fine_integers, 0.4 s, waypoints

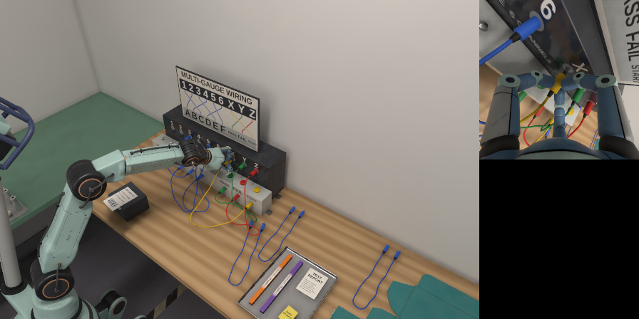R 707 -161 157, 75 -5 -66, 27 -89 37, 12, tips 0 -16 132, 10 6 129, -13 8 132. Base. Camera -168 -976 1186, 58 50 -65, 64 -77 -3
70722,-16124,15705,25979,5953,11561,1227,0,-1595,13199,989,587,12922,-1256,814,13240,0,0,0

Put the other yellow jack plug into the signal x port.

71158,-16024,15705,25786,5743,11913,109,0,-580,12501,431,285,12475,-251,-283,12229,-12,10,5
